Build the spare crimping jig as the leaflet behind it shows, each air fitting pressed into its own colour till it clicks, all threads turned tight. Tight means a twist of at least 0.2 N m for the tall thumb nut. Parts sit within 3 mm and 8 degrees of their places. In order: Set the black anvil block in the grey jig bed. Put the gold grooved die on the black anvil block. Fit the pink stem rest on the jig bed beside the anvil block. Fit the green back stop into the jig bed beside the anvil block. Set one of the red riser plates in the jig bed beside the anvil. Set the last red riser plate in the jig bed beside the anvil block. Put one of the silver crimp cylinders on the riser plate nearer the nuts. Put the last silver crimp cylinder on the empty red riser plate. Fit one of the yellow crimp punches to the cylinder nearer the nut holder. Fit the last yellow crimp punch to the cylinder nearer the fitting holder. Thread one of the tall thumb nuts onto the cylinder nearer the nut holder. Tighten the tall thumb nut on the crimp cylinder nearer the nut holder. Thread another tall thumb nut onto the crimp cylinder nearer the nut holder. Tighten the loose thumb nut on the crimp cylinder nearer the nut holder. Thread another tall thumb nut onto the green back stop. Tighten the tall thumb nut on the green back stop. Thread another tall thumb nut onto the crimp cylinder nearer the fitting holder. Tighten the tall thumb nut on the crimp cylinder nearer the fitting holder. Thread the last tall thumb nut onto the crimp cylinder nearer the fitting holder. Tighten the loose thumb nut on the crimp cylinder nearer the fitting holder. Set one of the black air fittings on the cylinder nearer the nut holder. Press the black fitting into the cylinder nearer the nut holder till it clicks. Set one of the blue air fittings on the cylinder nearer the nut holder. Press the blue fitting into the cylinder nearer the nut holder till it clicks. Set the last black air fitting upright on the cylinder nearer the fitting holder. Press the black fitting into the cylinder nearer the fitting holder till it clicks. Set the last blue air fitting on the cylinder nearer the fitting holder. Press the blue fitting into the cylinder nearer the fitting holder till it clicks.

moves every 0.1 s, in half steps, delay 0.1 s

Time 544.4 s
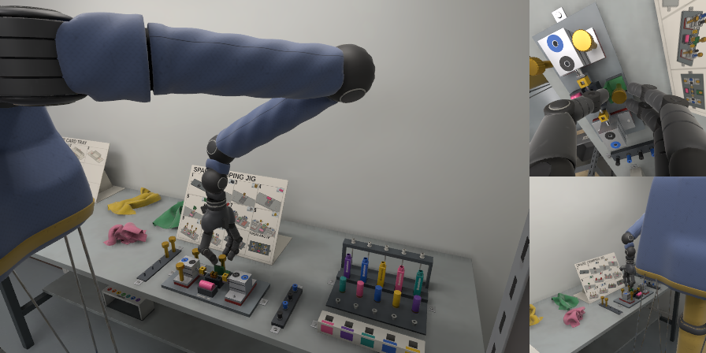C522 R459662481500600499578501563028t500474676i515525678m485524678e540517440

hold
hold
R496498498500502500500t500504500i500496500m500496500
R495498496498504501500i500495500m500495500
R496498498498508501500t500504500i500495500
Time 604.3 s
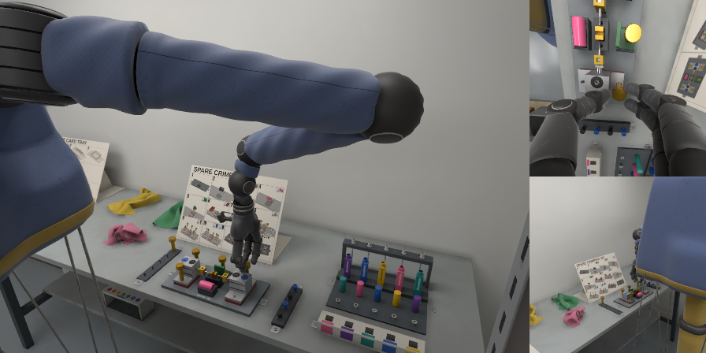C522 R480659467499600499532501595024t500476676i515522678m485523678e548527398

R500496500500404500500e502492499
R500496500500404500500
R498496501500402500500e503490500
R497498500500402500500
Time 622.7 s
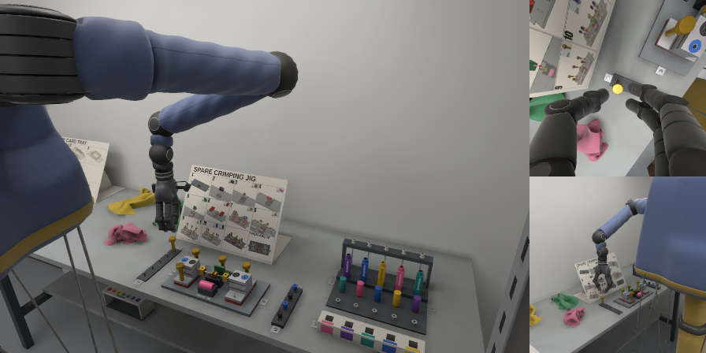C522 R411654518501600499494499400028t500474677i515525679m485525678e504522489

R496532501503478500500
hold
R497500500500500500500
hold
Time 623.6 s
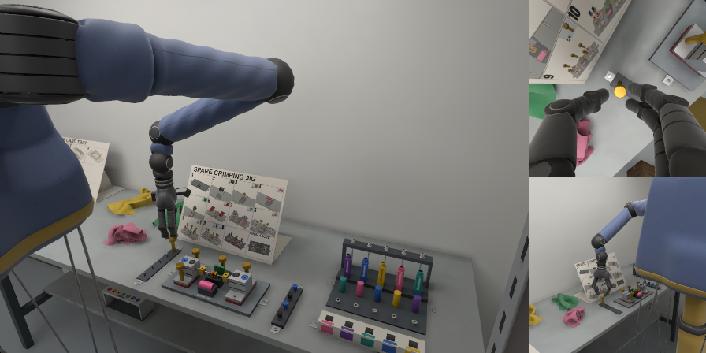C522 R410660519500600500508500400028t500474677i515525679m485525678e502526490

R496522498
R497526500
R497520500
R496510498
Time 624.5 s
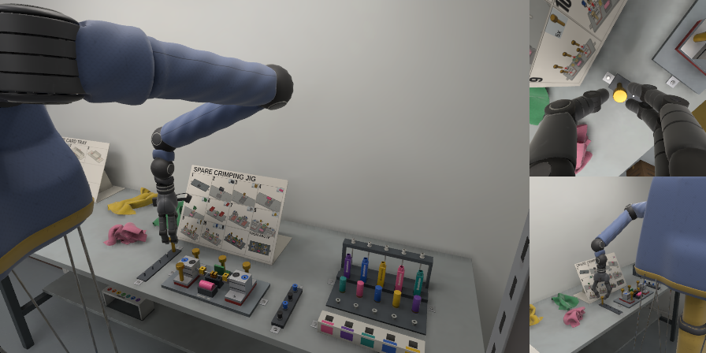C522 R410665518500600499508499400028t500474677i515525679m485525678e501530490

Rt500505500i500494500m500495500
Rt500505500i500494500m500495500
Rt500505500i500494500m500495500
Rt500501500i500494500m500498500
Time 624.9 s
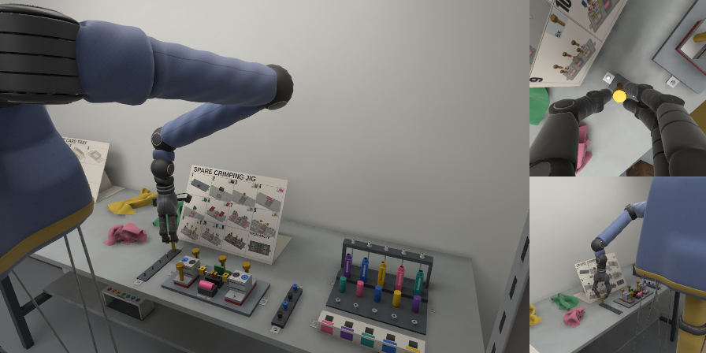C522 R410665519499600499508499400017t500479677i515519679m485520678e501530490

Rt500503499i500497499m500498499
Rt500509496i500494497m500494497
Rt500514494i500491495m500490496
Rt500511495i500492496m500492497
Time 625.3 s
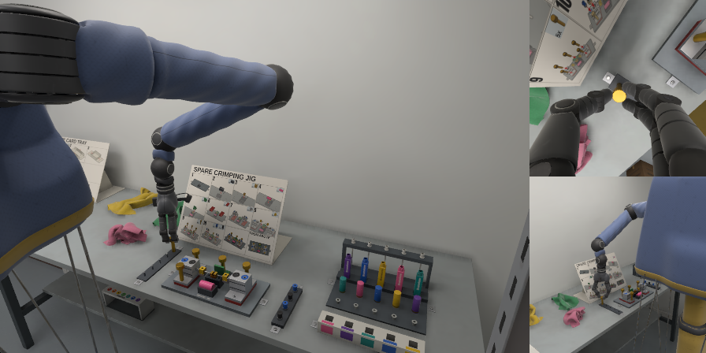C522 R410665519500600499508499400015t500480677i515517679m485519678e501530490

Ri500492497
hold
Rt500510497
hold
hold
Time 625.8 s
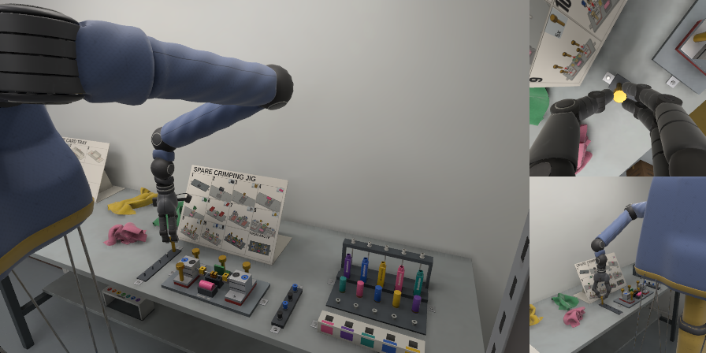C522 R410665518499600499508499400013t500482676i515516678m485518678e501530490

R497476500
R500454497500496500500
R506432488500486500500
R518422471499474498500t500511496
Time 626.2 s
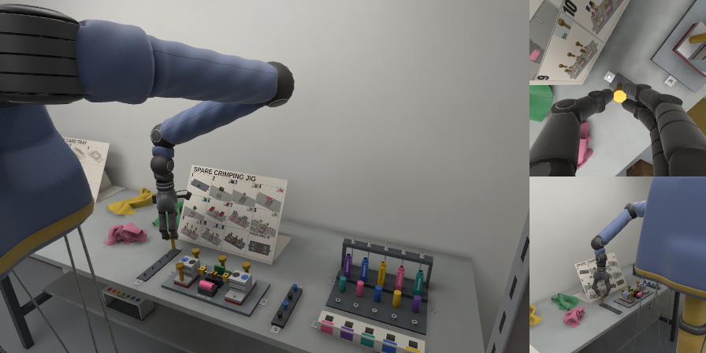C522 R410661519499600499509499400013t500482677i515516678m485518678e502527490

R539416450499462498500t500512495i500490497m500490497e546428467
R558422430499452498500t500514494i500489496m500489496e564428446
R570432414500444500500e575432424
R575442407500440500500
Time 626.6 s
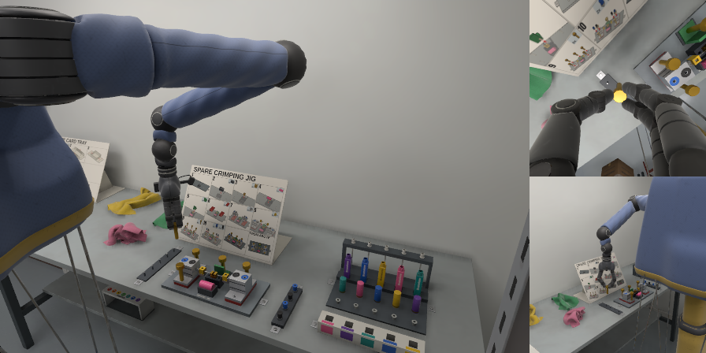C522 R418645509500600499534499406013t500482676i515516678m485518678e511513483

R580452403499438498500
R580462403499436498500
R580470403499436498500e577472377
R580476401498436497500e572474367
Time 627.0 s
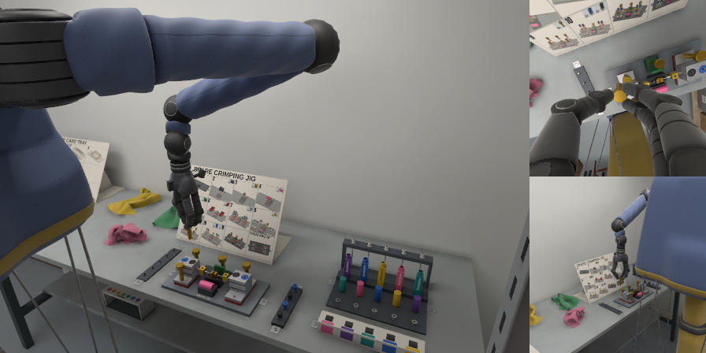C522 R435635490500600500572500430012t500482676i515516678m485518678e528503463

R578484405498438497500e568484359
R576494406499440498500e562496351
R576504409499442498500e554500345
R574524410499444498500
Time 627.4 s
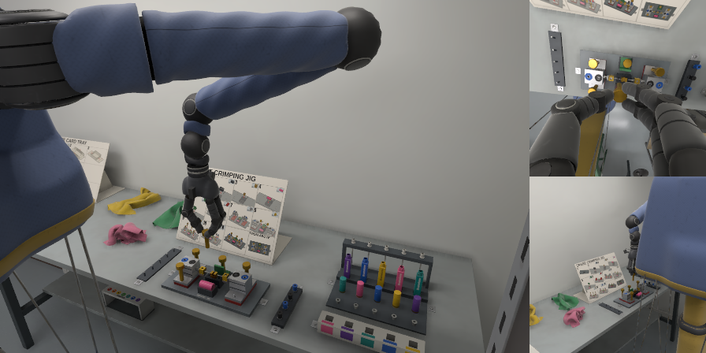C522 R452631470500600500595500469012t500482676i515516678m485518678e542499435

R569540419499448498500
R556560429499452498500
R539572450499458498500e511538413
R522574470499466498500
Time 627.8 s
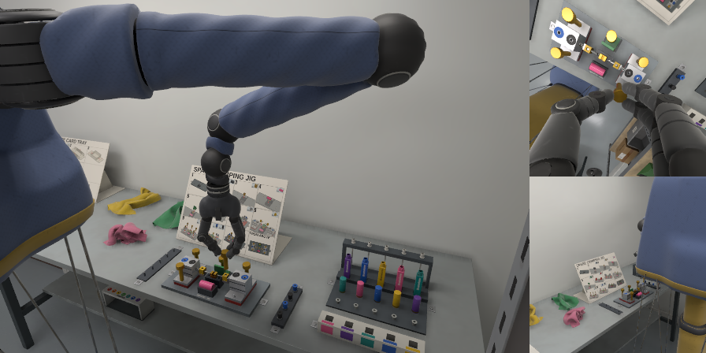C522 R466640453499600500600501506012t500482676i515516678m485518678e550505405

R509566488499476498500
R502550496500486497500e502548473
R499528498502494499500e500540467
hold
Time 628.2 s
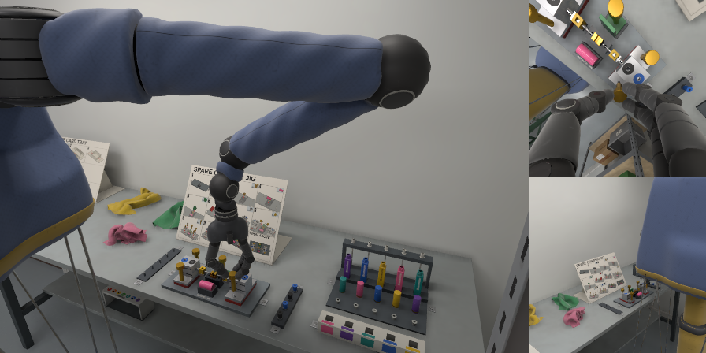C522 R470654449500600499597500525012t500482676i515516678m485518678e550514400

hold
hold
hold
R496498501
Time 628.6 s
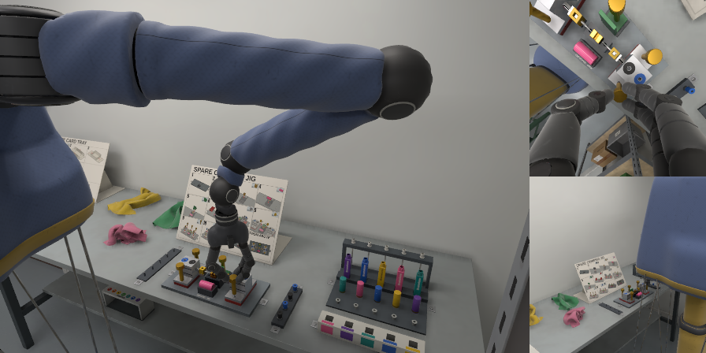C522 R470656449500600500597500525012t500482676i515516678m485518678e550516398

hold
R496498501
hold
hold
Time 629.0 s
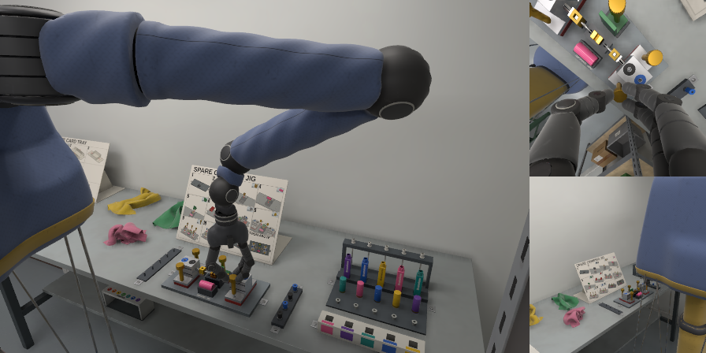C522 R470656449500600500597500525012t500482676i515516678m485518678e550516399

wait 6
R498496497
hold
hold
R497496500
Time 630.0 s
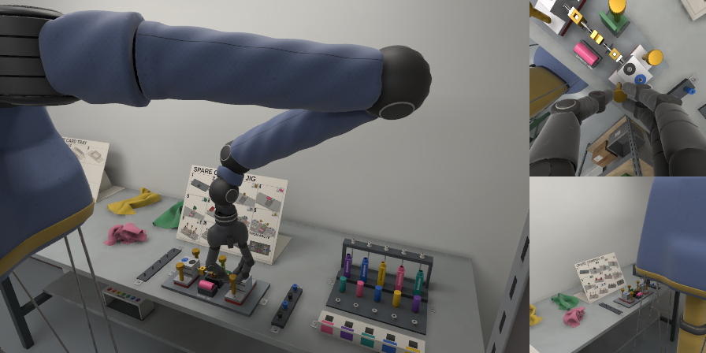C522 R470656449500600500597500525012t500482676i515516678m485518678e550516398

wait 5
R497500500498500501500
R498502501e500514480
R498502501498498501500e500518474
R498502497e500516474
